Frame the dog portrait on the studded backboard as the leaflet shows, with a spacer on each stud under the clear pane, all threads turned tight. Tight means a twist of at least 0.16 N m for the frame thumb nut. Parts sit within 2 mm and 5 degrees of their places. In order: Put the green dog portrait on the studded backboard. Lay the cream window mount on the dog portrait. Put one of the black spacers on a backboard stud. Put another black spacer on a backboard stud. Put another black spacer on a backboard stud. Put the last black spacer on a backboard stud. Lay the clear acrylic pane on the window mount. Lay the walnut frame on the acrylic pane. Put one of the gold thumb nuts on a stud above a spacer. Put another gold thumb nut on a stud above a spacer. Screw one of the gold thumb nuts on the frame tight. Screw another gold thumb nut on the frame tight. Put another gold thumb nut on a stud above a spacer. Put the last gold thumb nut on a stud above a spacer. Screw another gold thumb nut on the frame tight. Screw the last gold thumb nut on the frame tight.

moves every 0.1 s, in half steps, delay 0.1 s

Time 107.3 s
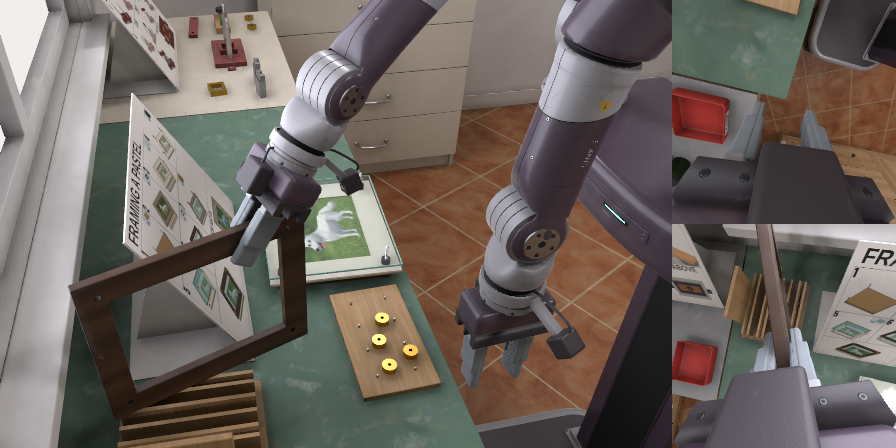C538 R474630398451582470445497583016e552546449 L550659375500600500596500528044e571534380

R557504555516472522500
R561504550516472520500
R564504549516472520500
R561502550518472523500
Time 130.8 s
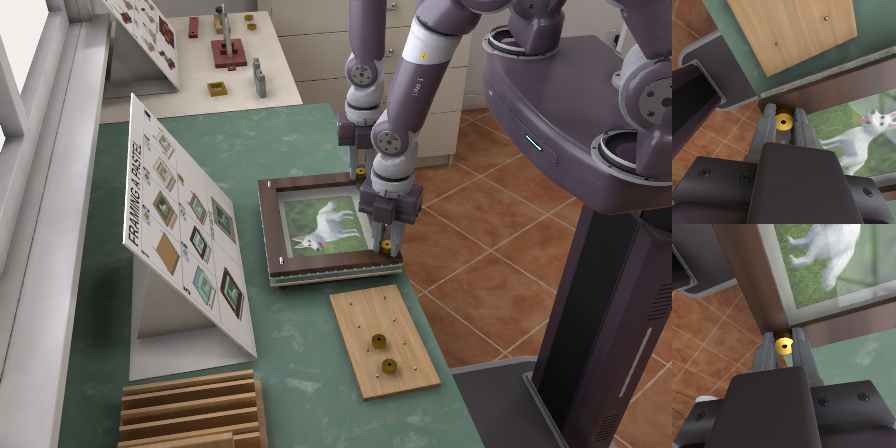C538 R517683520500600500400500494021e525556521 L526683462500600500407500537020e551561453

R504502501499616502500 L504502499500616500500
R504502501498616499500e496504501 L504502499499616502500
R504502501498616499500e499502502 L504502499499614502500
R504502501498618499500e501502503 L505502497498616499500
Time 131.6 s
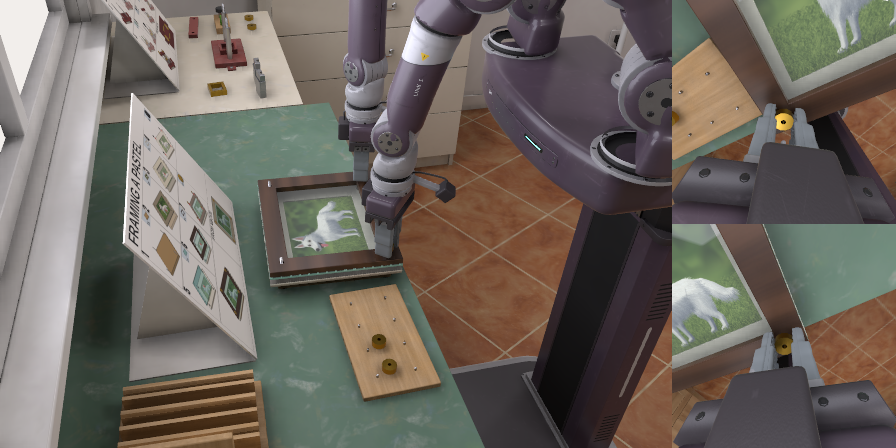C538 R516683520500600500504500600021e526556521 L526683463500600501546499589020e551561453

R504502499498616499500e501504503 L503502497498614499500
R504502499498616499500e500504500 L503502497498614499500
R504502499498616499500e500504500 L503502497499616502500
R504502499498616499500e500504500 L503502497499616502500
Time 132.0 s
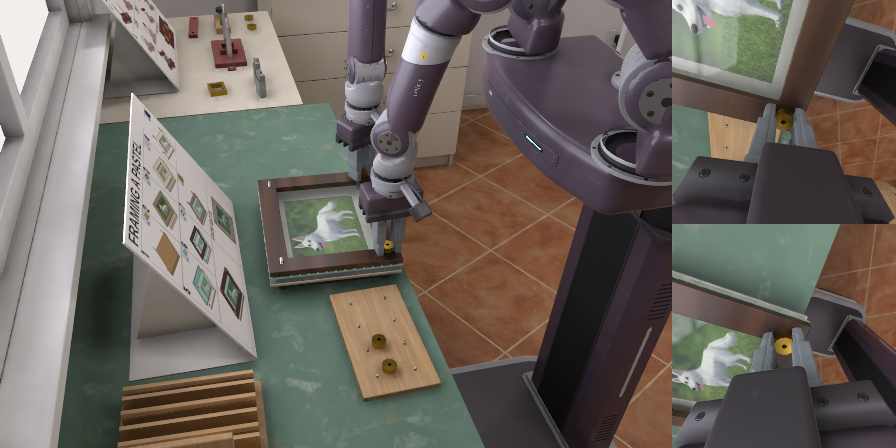C538 R516683520500600500583500556021e526556521 L526683463500600500599500516020e550561453

R504502499498618499500e500504500 L501502496497616501500
R503502499500616500500e500504500 L501502496497616501500
R503502499500616500500e500504500 L501502496499616502500
R503502499500616500500e500504500 L501502496499614502500
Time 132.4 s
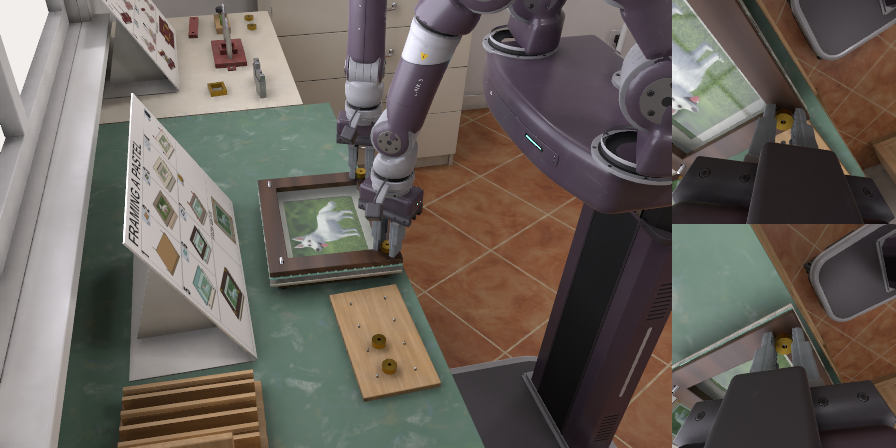C538 R517683520500600500599500486021e525557521 L526683463500600500584500446020e550561453

R503502499500616500500 L501502498499614502500
R503502499499618502500 L501502498499616502500
R503502499499610502511 L501502498499608502510
R503502499498570499500 L501502498499570502500
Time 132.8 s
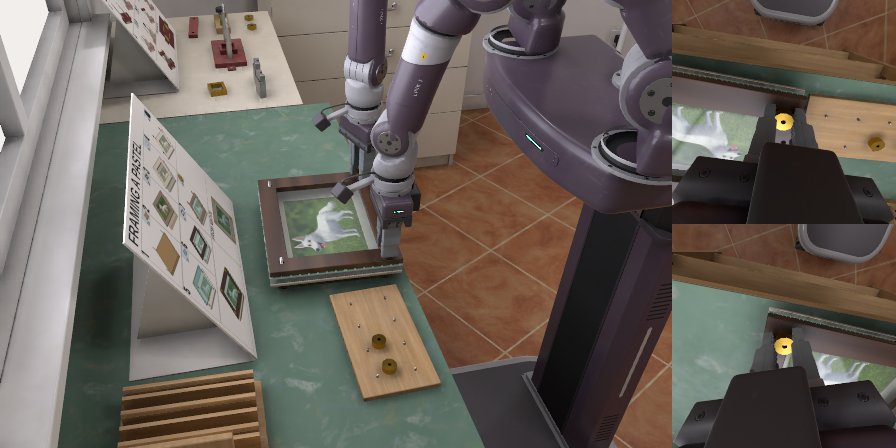C538 R517683520500600500548500412021e526557521 L526684463500600500507500400023e550561453

R500500500500528500500 L501500498500528500500
R500498500
R503498499499492502500 L504498499500492500500e504504499
R503498499500452500500 L504498499499452502500e507504498
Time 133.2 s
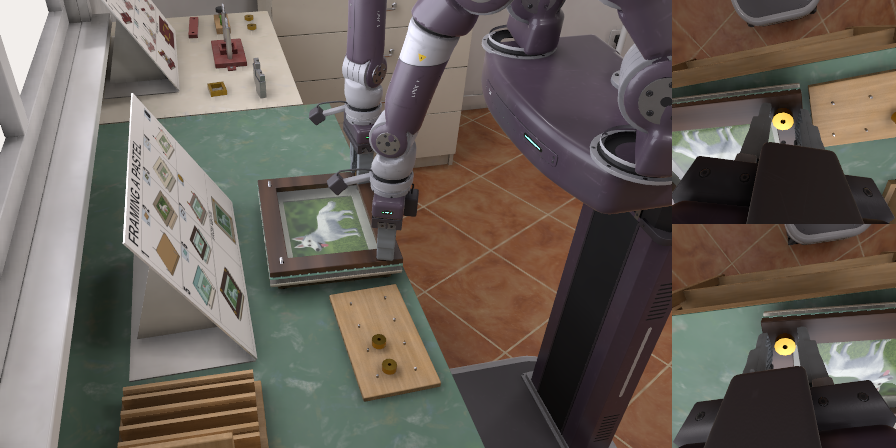C538 R516684520500600500528500404032e526557521 L525684462501600500486500401030e550562453

R503498499500410500500 L503498499500410500500
R501498498500388500500 L500498500500388500500
R503498499500384500500e492500499 L501500498500382500500
R502498501502384501500e485498499 L503500499500382500500
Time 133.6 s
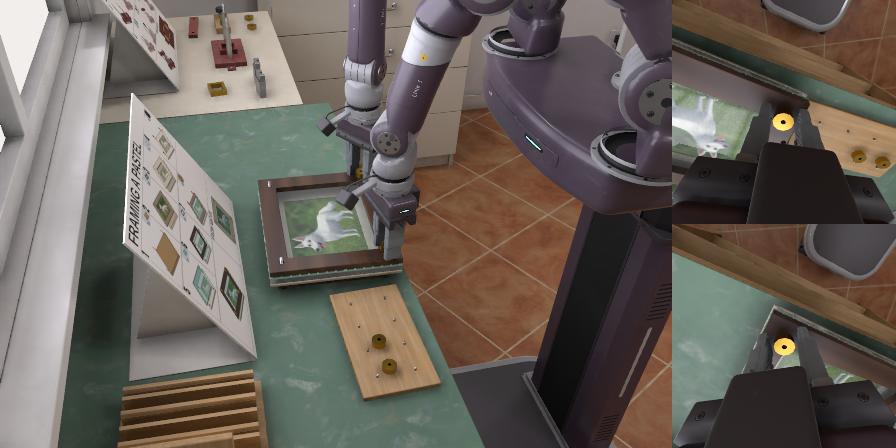C538 R517684520500600500573500432032e525557521 L526684462500600500538500407030e551562453

R502500501502384501500e502500501 L503500499502382501500
R503500499499384502500e504502501 L503500499500384500500
R503498499499384502500 L503498499500384500500
R503498499500384500500e500500500 L502496501500382500500
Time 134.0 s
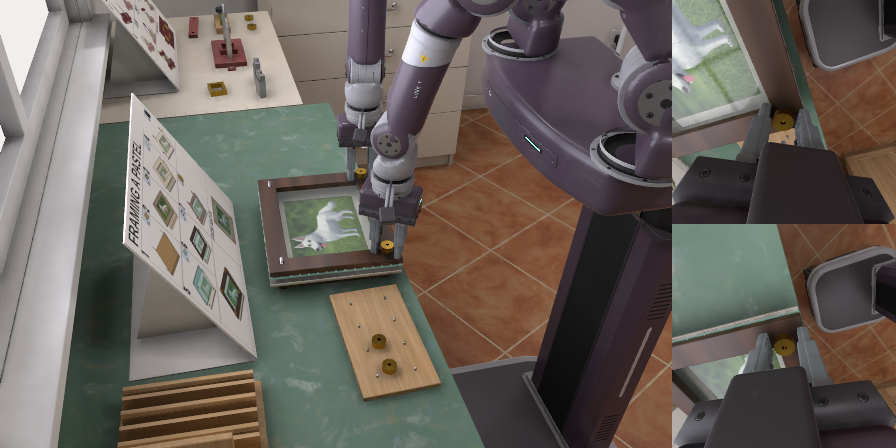C538 R517684520500600500598500520032e526557521 L526684462500600500597500477030e551562453

R503500499502384501500e496500499 L502498501502382501500
R503498499502386501500e496500499 L503500499502384501500
R503498499502386501500e497498501 L503500499501384498500
R503498499500384500500e498500499 L503498499501384498500
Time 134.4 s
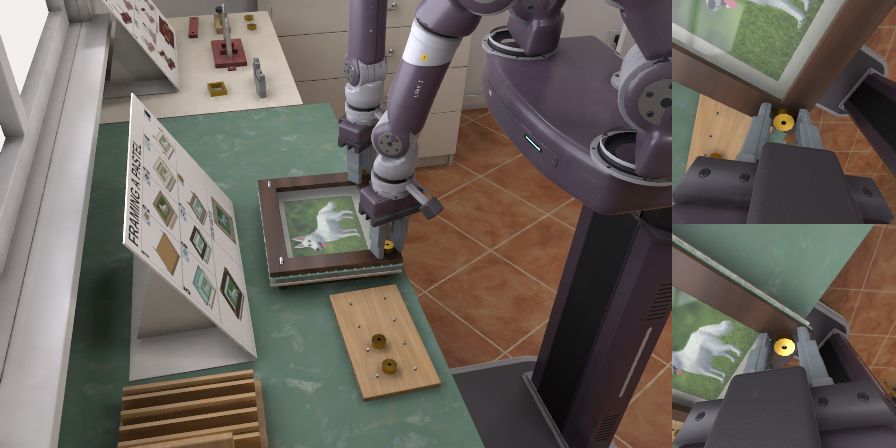C538 R516684520500600500559500581032e526557521 L526684462500600500587500549030e551562453

R503500499500384500500e497502501 L503498499500382500500
R502498501502384501500e498500499 L503498499500382500500
R504498499502384501500e498500499 L502498501502384501500
R503500499500386500500 L501500498502384501500
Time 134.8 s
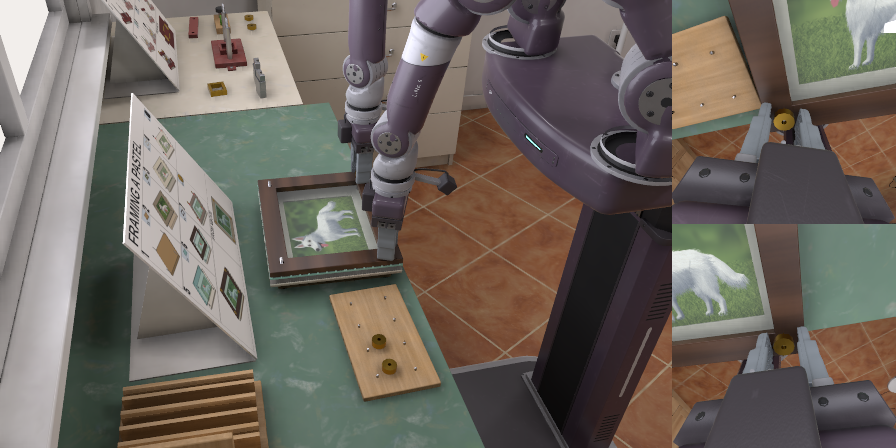C538 R516684520500600500468500595032e526557521 L526684462500600500511500599030e551562453

R503500499500386500500 L503500499500384500500
R503498499502384501500 L503498499500382500500
R503498499502384501500 L503498499500384500500
R503498499500384500500 L503498499502384501500
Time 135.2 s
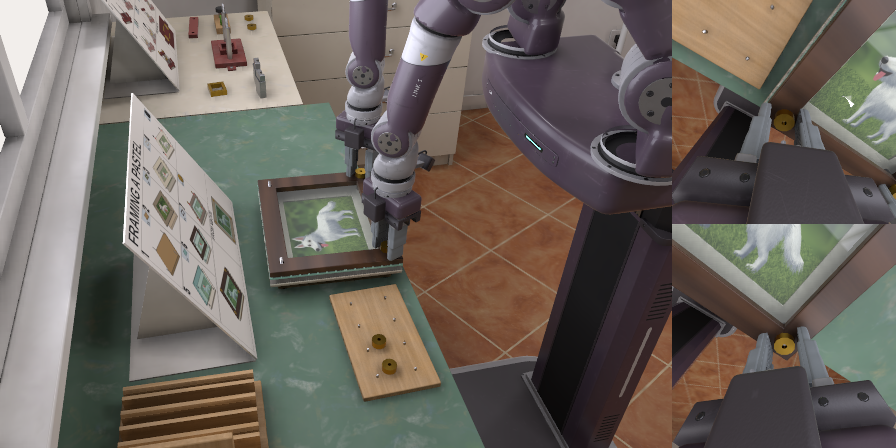C538 R517684520500600500408500539032e526557521 L526684462500600500433500574030e550562453

R503498499500386500500 L503500499502382501500e505504497
R503498499500386500500 L503500499500382500500
R502498501500392500468 L503498499500392500469
R500498500501432503500 L502498501502432501500
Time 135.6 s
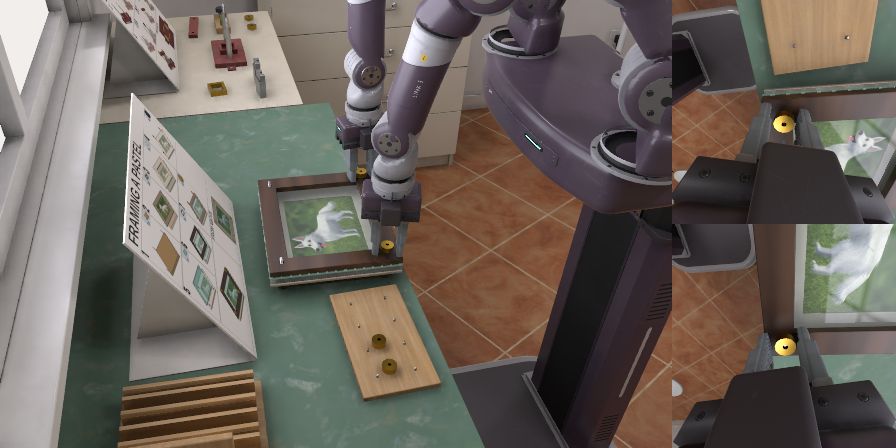C538 R517684520501600500409500458032e524557521 L526684462500600499400500499030e551562453

R503498499499474502500 L503498499502472501500
R503498499500496500500
R503498499500510500500 L503498499500508500500
R503498499500550500500 L503498499500548500500
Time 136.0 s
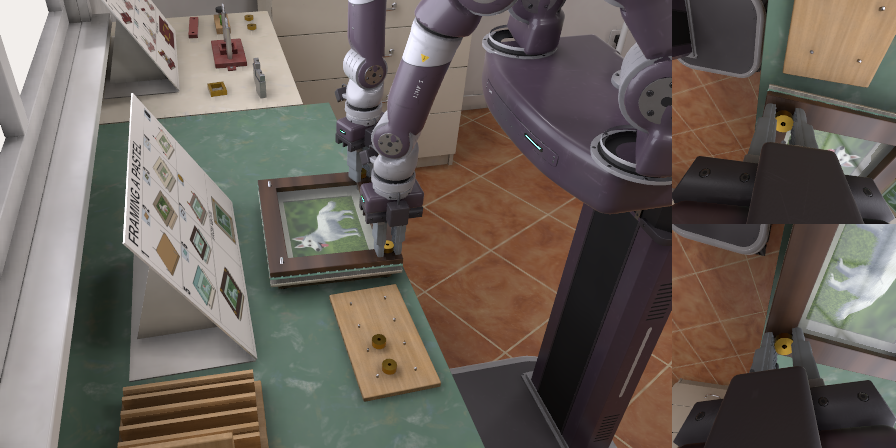C538 R517684520500600500421500439021e525557521 L526684462500600500402500478020e551562453

R503498499500590500500 L503498499500590500500
R503498499500612500500 L503498499500612500500
R503500499500616500500 L503498499499616502500
R503500499500616500500 L503498499499616502500
